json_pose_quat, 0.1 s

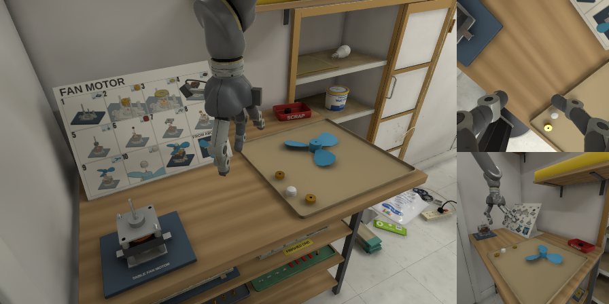R 587 263 152, 0 0 -100, 70 -72 0, 65, tips 0 -50 176, 30 125 157, 0 38 178, -30 122 159. Base. Camera 117 463 488, 78 -32 -55, -41 -91 -5
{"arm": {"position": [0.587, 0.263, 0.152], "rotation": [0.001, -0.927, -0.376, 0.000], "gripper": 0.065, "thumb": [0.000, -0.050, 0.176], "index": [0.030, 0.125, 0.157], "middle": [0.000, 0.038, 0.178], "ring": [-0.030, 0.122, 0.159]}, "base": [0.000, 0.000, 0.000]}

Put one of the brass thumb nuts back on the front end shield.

{"arm": {"position": [0.597, 0.215, 0.133], "rotation": [0.001, -0.896, -0.444, 0.000], "gripper": 0.060, "thumb": [0.000, -0.048, 0.176], "middle": [0.000, 0.037, 0.178], "ring": [-0.030, 0.125, 0.156]}}
